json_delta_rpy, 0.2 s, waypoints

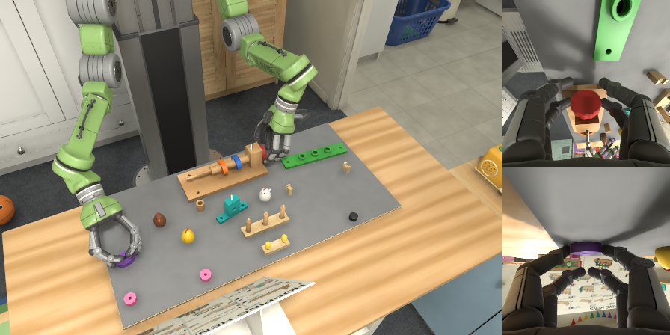R 602 -309 36, 81 16 -56, -19 98 0, 42, tips 18 -29 146, 18 29 146, -18 9 141, -18 -9 141. L 451 143 52, 5 -32 -95, 100 -3 7, 36, tips 18 26 147, 18 -26 146, -18 -30 147, -18 30 147. Base. Camera 1131 -249 869, -59 30 -75, 43 90 2

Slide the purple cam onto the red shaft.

{"right": {"position": {"x": -0.1, "y": -0.3, "z": 8.2}, "grip": 0.22, "thumb": {"thumb_x": 0.0, "thumb_y": 4.2, "thumb_z": -0.8}, "index": {"index_x": 0.0, "index_y": -7.0, "index_z": -1.0}, "middle": {"middle_x": 0.0, "middle_y": 14.3, "middle_z": 4.2}, "ring": {"ring_x": 0.0, "ring_y": -14.1, "ring_z": 4.3}}, "left": {"position": {"x": 0.1, "y": 0.4, "z": 0.3}, "rotation": {"roll": -0.4, "pitch": 0.4, "yaw": 0.0}, "thumb": {"thumb_x": 0.0, "thumb_y": 0.2, "thumb_z": 0.0}, "index": {"index_x": 0.0, "index_y": -0.3, "index_z": 0.5}, "middle": {"middle_x": 0.0, "middle_y": 40.0, "middle_z": -17.0}, "ring": {"ring_x": 0.0, "ring_y": -40.0, "ring_z": -16.9}}, "base": {"forward": -0.2, "left": 0.4, "turn_left": 0.0}}
